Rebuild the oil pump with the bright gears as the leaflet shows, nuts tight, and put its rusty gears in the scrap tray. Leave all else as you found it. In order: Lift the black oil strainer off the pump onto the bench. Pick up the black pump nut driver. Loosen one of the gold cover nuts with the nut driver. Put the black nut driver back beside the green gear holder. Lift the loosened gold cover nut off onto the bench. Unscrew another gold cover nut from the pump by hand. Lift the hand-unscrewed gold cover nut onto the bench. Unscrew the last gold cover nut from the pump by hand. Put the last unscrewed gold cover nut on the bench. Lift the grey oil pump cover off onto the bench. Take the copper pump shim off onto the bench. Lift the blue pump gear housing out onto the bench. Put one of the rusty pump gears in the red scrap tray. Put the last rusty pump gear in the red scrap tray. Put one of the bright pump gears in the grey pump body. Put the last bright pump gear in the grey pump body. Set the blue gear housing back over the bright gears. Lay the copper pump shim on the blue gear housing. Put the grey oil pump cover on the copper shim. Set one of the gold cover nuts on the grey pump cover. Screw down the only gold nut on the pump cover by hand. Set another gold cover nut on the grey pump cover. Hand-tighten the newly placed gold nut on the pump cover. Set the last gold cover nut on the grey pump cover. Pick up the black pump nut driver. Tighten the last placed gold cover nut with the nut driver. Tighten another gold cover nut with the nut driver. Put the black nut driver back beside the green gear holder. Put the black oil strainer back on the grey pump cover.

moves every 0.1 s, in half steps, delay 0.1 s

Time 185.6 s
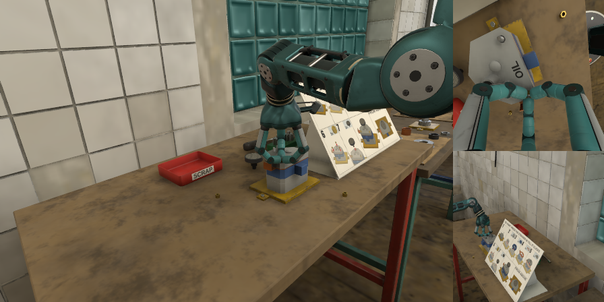C520 R529566401501600500502499400005t500488635i510506635m491505635e561512326

R502500503501470502500t500499500i501500500m499500500
R501502502500532500500t500498500
R500502500497584499500t500498500i502501500m499500500
R498502501497614499500t500497500i502501500m499501499
R498500501500622500500i502501500
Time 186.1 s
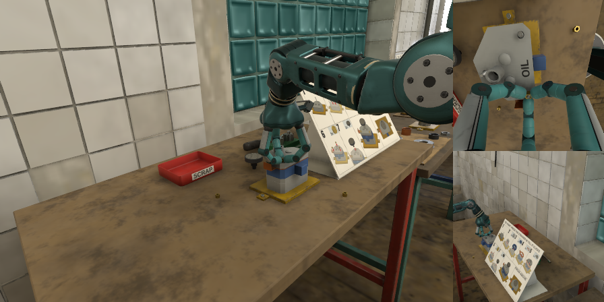C520 R529566401500600499489499401010t500486635i512507635m489506636e558511328

R501502502501622497500
R501500502499622498500
R500500500499624498500m498501500
R502500499499624498500
R502500499499622498500
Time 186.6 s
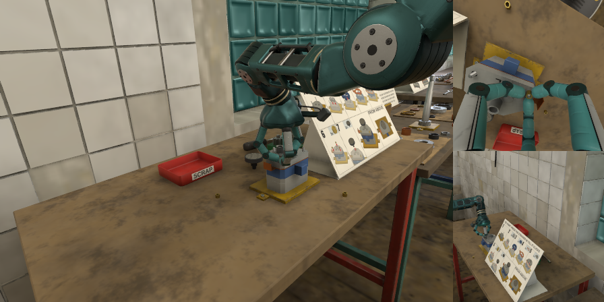C520 R529566402499600501407499462013t500485635i513508635m488507635e548500341

R502500499497620499500t500500502i500500502m500500502
R502498499496586498500t500503502i497498502m503499502
Ri497498501
R500502500500470500500t500500501i499500500m501500500
R500502500501416502500t500503498i496497497m504498497
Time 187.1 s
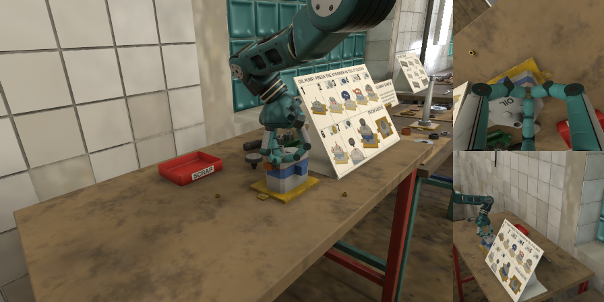C520 R529566402500600499405500530009t500487637i511506637m489506636e544489352

R499502498500384500500t500506496i492495494m507496494
R500502500500378500500t500507495i491494493m509495493
R500500500502376499500t500506496
R501500502503378501500t500507496
R501500502503378501500
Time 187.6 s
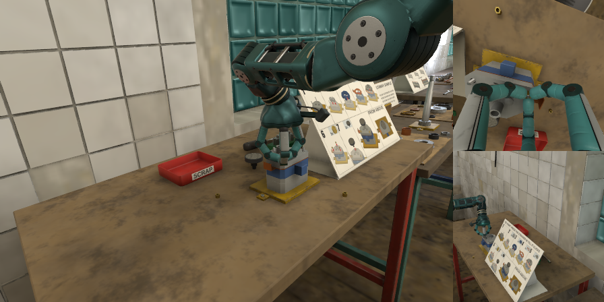C520 R529566401500600499423499436006t500488635i510506635m491505635e552506334

R501500502501378502500i491495494
R501500502500378500500
R501500502502382499500t500505497i492495495m507496495
R499500503503416501500t500502499i496498498m503498498
R499500503501460502500t500499500i499500500m501500500
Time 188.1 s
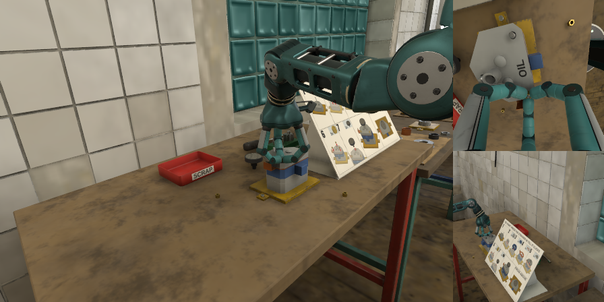C520 R529566401501600500517499401006t500489635i510506636m491505635e562513325

R499500503501522502500i501500500m499500500
R501502502500574500500t500498499i501501499m499501499
R500502500499608498500t500498499i502501499m498501499
R498502501499622498500t500497500i502501499
R499500503499624498500i502501500m498501500
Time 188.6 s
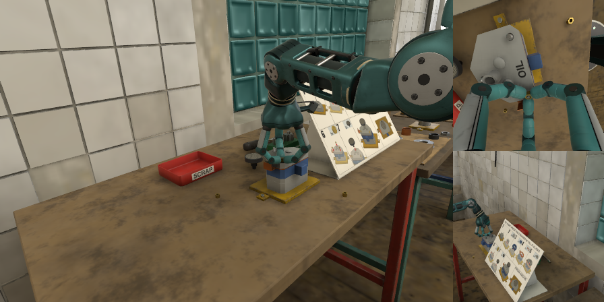C520 R529566401500600500473499404011t500486635i512507635m489507635e557510329

R501500502501626497500
R503500501501626497500
R500500500501624497500
R500498500499622498500
R502498499497620499500t500499502i501501501m499501502
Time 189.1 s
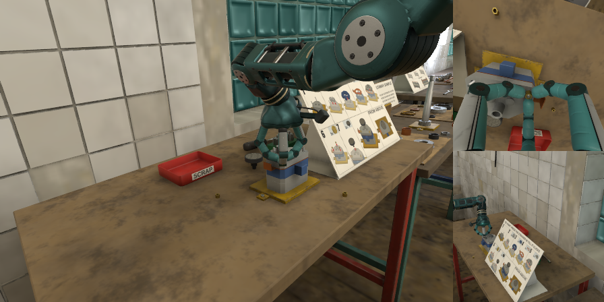C520 R529566402499600500402499479013t500485635i513508635m487507635e546496345

R503498501499592498500i497498501m503499502
R503498501499548498500
R502500499499486498500m504498501
R501502497498426501500t500503499i498499498m502499498
R501502497500390500500t500506497i495497496m505497496
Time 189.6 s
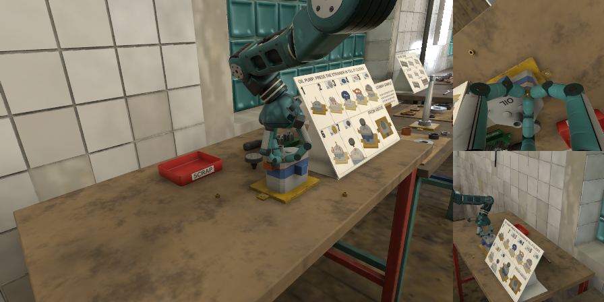C520 R529566402500600500402500519010t500484636i511506636m490506636e545492349

R502502499500378500500t500508495i492495493m507496493
R502500499502376499500i492495494m508496494
R501500502503376501500t500507497i491495494m508495494
R501498502503376501500t500506497
R501498502501378502500
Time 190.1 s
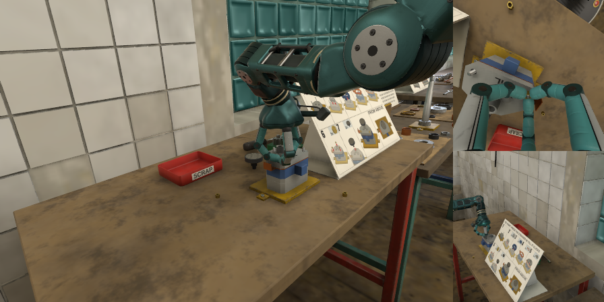C520 R529566401500600499435499424006t500488635i510506635m491505635e554508332

R501500502503378501500
R501500502503382501500
R502498503503408501500t500503498i495498497m504498497
R501498504501450502500t500499500i499500500m501500500
R499500503500508500500i501500500m499500500
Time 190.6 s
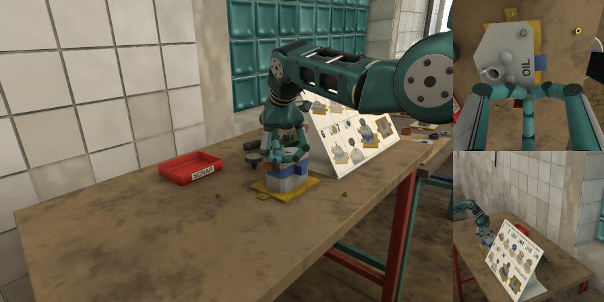C520 R529566401500600500523500403006t500488635i510506635m491505635e562513325

R501500502500566500500t500498500i501501500m499501500
R500502500499604498500t500498500i502501499m498501499
R498502501499620498500t500497500
R499500503499622498500t500498500i502501500
R501498502502624499500t500499500
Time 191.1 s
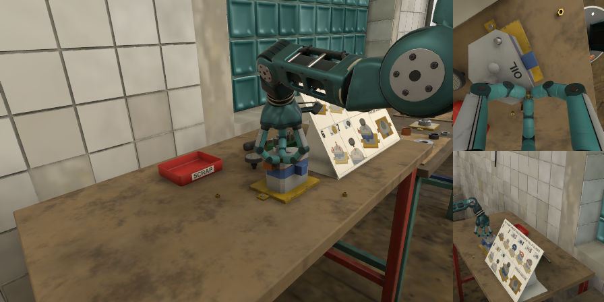C520 R529566401500600499456499410012t500485635i512507635m488507635e555508331

R500500500501624497500
R500500500499622498500m499501500
R500498500499622498500t500499501m498501501
R503498501497624499500
R502498499499602498500t500504502i497498501m503498502
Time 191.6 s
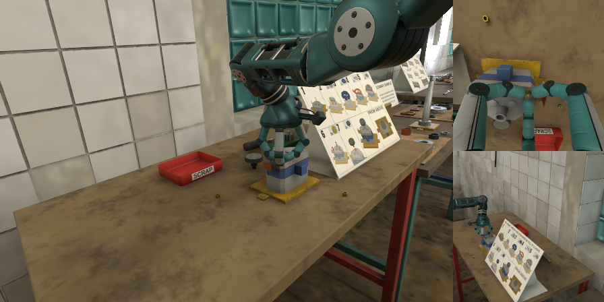C520 R529566402499600501400499496014t500484635i513508635m487507635e545493348

R503498498498558497500m503498501
R502500499t500504501i497498501
R500500500498502501500t500500499i498499498m501499498
Rt500502496i495497495m504498495
R500502500t500504496i493496494m506497495
